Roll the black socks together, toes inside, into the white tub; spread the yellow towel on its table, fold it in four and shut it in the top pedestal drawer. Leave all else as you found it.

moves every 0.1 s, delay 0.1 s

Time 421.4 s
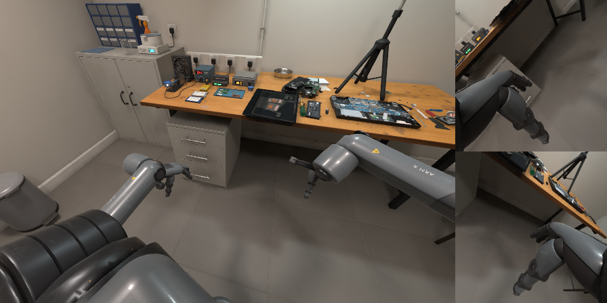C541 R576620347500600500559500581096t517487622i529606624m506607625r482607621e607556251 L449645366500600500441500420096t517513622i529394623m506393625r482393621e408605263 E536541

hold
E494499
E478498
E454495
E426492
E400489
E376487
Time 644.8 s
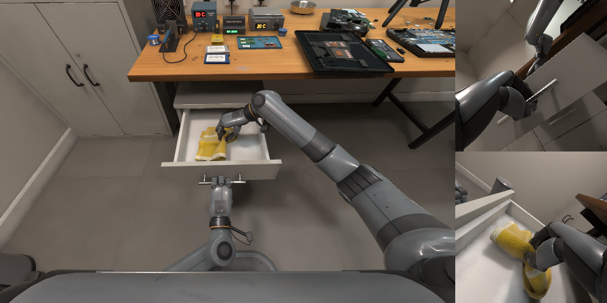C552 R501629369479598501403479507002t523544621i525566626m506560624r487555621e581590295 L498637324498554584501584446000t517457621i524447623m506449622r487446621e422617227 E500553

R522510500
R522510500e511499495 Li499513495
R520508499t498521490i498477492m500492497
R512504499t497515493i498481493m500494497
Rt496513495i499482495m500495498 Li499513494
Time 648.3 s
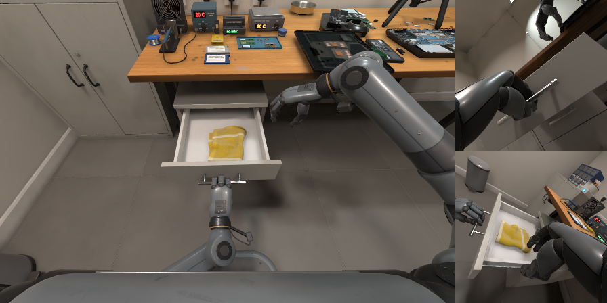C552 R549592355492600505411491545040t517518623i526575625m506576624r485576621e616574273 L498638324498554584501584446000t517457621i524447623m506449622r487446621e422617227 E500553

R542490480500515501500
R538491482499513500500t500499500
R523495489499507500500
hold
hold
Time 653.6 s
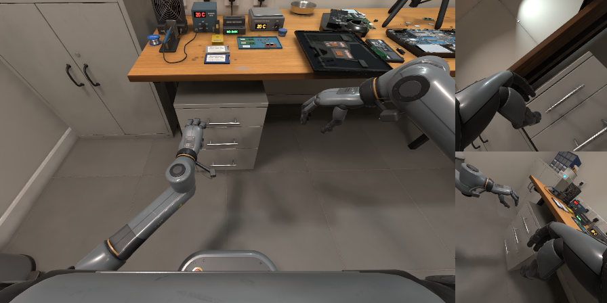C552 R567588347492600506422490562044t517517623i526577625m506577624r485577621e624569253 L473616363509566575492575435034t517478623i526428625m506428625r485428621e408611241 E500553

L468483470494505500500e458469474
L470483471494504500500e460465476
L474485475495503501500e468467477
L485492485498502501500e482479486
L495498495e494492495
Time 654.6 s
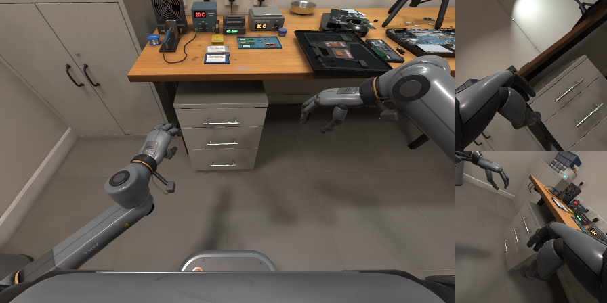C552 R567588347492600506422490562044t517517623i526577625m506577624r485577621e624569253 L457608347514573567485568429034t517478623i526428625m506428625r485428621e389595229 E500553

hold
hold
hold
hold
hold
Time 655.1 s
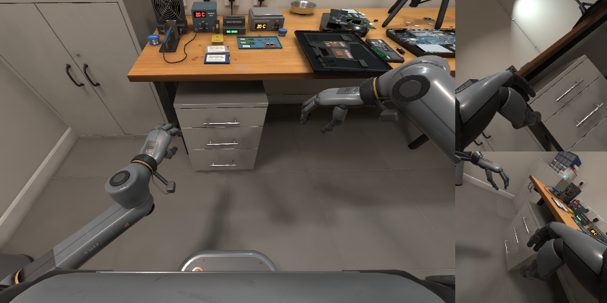C552 R567588347492600506422490562044t517517623i526577625m506577624r485577621e624569253 L457608347514573567485568429034t517478623i526428625m506428625r485428621e389595229 E500553

done
